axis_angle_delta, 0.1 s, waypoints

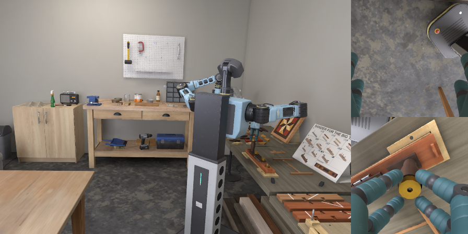R 381 -86 148, 0 0 -100, 96 27 0, 13, tips 19 -15 131, 19 14 131, -19 14 131, -19 -14 131. L 389 247 353, 0 0 -100, -65 -76 0, 112, tips 18 66 131, 19 -66 131, -19 -66 131, -19 66 131. Base. Camera -1318 -747 660, 75 63 -21, 65 -76 4

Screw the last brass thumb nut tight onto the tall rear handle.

right position: 0.0 0.1 0.1; rotation: 0.00 0.00 -1.00 13.2; gripper: 0.3; thumb: 0.0 0.5 0.0; index: 0.0 -0.5 0.0; middle: 0.0 -0.4 0.0; ring: 0.0 0.5 0.0
left position: 0.0 0.0 0.0; rotation: 0.04 0.23 0.97 0.5; gripper: 11.1; index: 0.0 0.0 0.0; middle: 0.0 0.0 0.0; ring: 0.0 0.0 0.0
base: -0.1 -0.1 0.0
